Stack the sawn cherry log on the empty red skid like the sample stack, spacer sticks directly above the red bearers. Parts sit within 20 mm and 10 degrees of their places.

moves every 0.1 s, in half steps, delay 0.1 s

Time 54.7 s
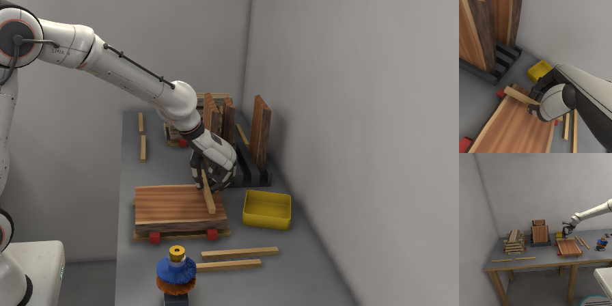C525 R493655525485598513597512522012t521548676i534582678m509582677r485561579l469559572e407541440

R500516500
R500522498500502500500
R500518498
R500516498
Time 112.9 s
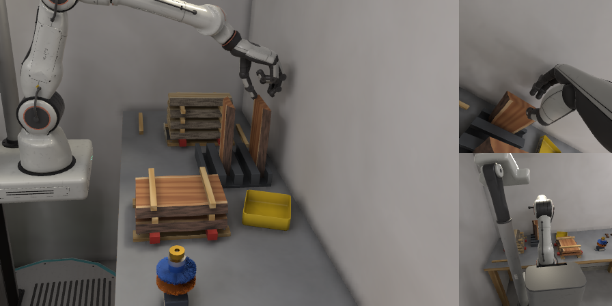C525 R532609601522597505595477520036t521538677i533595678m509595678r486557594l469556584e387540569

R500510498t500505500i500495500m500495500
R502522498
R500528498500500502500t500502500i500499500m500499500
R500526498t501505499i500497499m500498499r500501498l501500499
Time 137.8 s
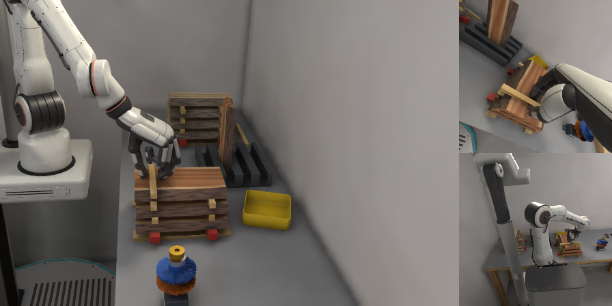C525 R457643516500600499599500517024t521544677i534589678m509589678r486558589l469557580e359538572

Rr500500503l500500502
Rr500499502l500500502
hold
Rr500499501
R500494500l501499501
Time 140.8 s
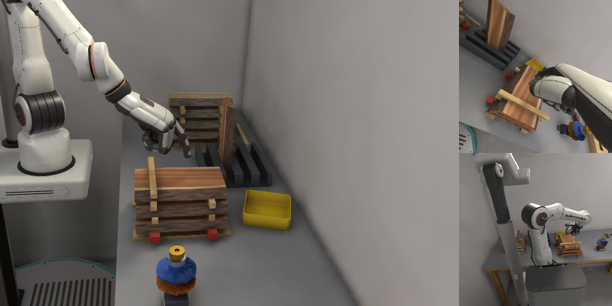C525 R457633516500600499599500517000t547614634i541659671m508557594r486553588l467552584e357538575

R502490500r500500499l501501497
R502474500t500499500
R517462513504500501500l500500499
R542460532509498504500
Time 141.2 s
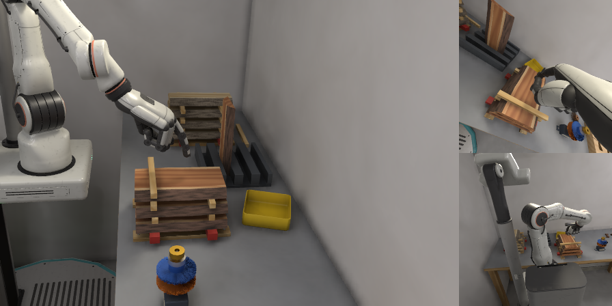C525 R457631516500600499599500517000t547611635i541656673m508557591r486554584l469553578e356538575

R564466549514496507500
R577472561518496506500
R582478568520496508500
R582480574520496508500
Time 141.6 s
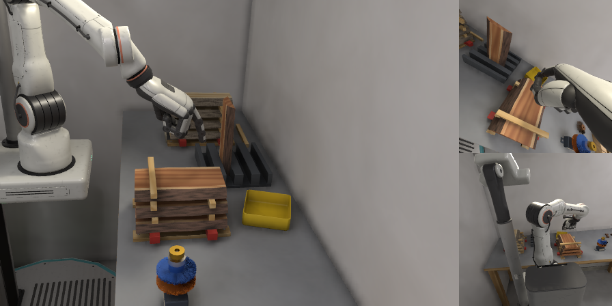C525 R469623526496600509598503519000t547611634i541656673m508557591r486554584l469553578e361537569

R577484579518496508500
R574486584518496508500
R568488587516498509500
R563490591516498509500
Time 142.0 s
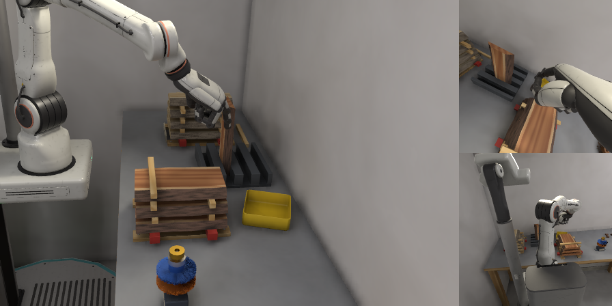C525 R484619541488597520597507523000t547611634i541656673m508557591r486554584l469553578e373537562

R557490594514498509500
R554494597514498509500
R549494600513498512500
R545496601513498512500
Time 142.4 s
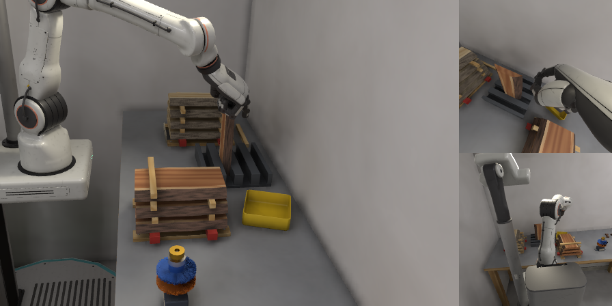C525 R499617564478593530595514526000t547611634i541656673m508557591r486554584l469553578e385539560

R539498604513498512500
R534502607511498512500
R527502607509498512500
R524502607509500512500
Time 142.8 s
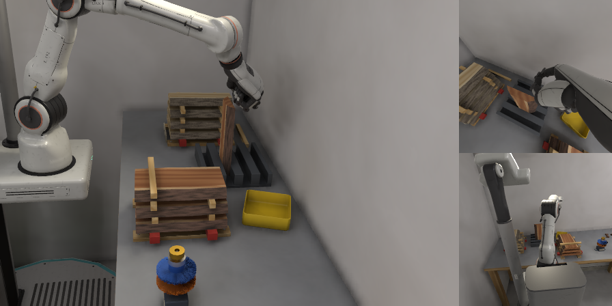C525 R508616587467587536593523530000t547611634i541656673m508557591r486554584l469553578e397543561

R520504610509500512500
R514506612507498513500
R508508609507500513500
R501508608505500513500
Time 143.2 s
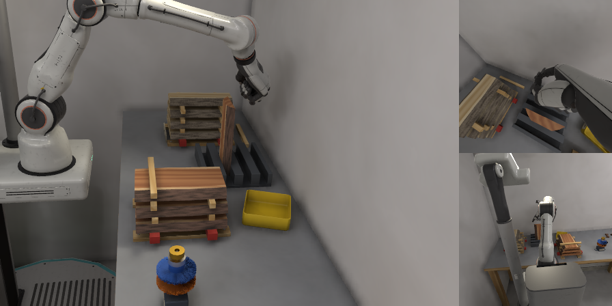C525 R512617611457581539589531533000t547611634i541656673m508557591r486554584l469553578e408548567

R495510610505500513500
R494510612505500513500
R489512609503500514500
R485512608503498514500
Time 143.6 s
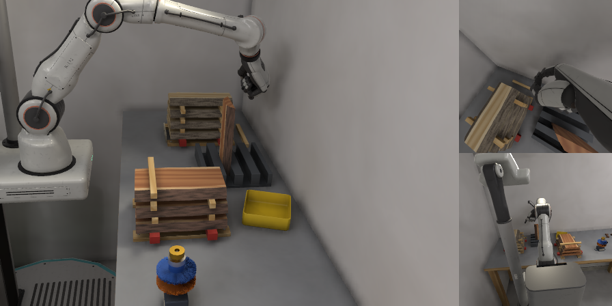C525 R511619636448575541585540534000t547611634i541656673m508557591r486554584l469553578e416553574

R478514607503500514500
R474516604501500512500
R467516603501500512500
R467516603501500512500
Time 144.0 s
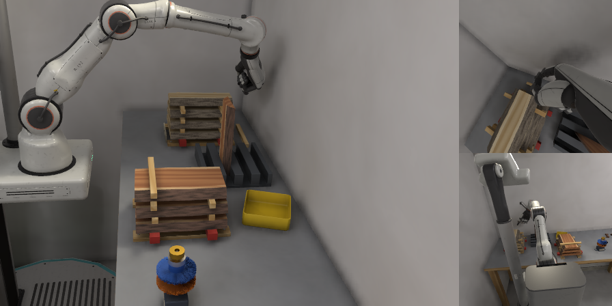C525 R507622659440569540580549535000t547611634i541656673m508557591r486554584l469553578e422559584

R475526590501500512500
R486546565500500510500
R498554535
R506544509
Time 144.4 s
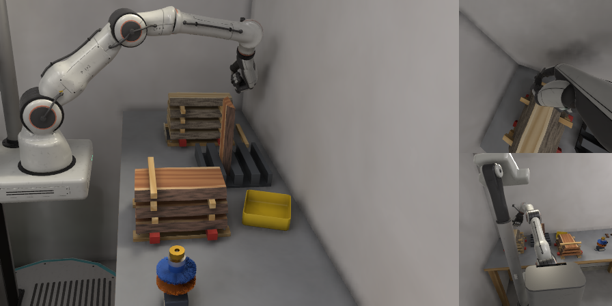C525 R501629679434564539575556535000t547611634i541656673m508557591r486554584l469553578e426567593

R507526494502502500500
hold
hold
hold
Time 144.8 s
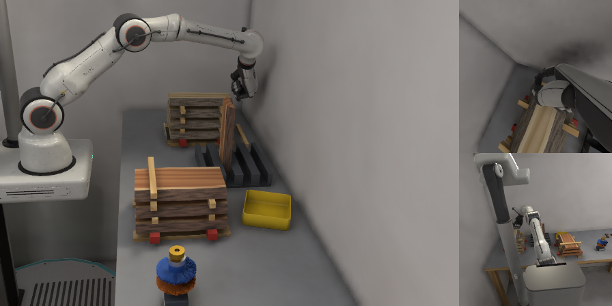C525 R503636681433563540574557535000t547611634i541656673m508557591r486554584l469553578e428570594

R499498496500500500500
hold
hold
R501508504499498504500
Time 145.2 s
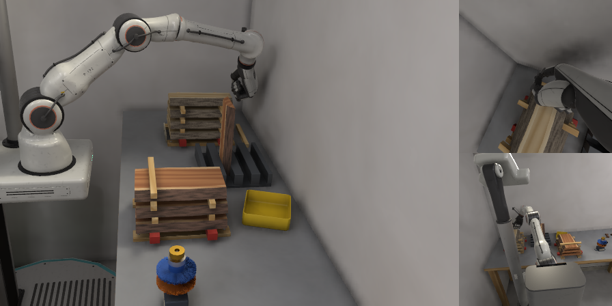C525 R503636680433563540574557535000t547611634i541656673m508557591r486554584l469553578e428569594

R502520510498494509500
R501534516498492511500
R500540516498494509500
R499546515497496507500
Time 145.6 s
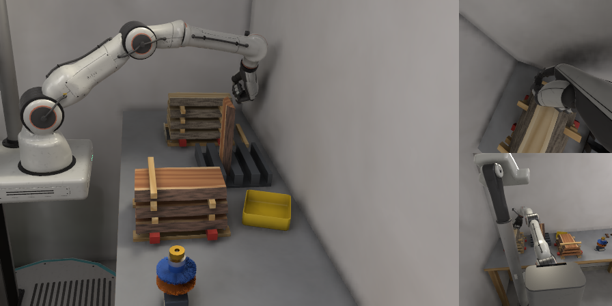C525 R503640683429560536570561537000t547611634i541656673m508557591r486554584l469553578e433577597

R498546511
R496550509
R496548509500500500500
R497542507498500500500
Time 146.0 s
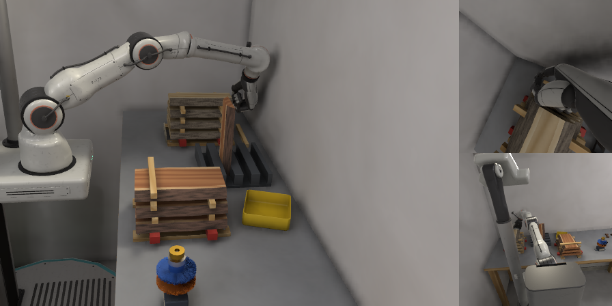C525 R503651686426558534567564538000t547611634i541656673m508557591r486554584l469553578e436584600

R498538502
R498534498
R499530496
R500524492
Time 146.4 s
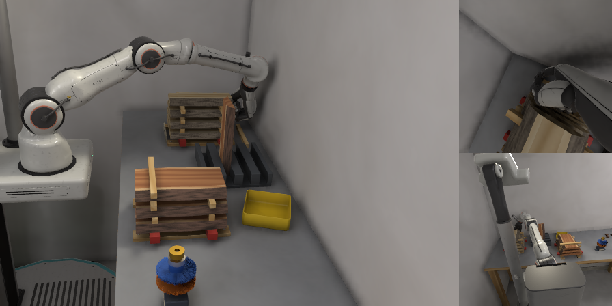C525 R503660687426558533567564537000t547611634i541656673m508557591r486554584l469553578e438588602

R501518485
R502506481
R503500477
R505498474
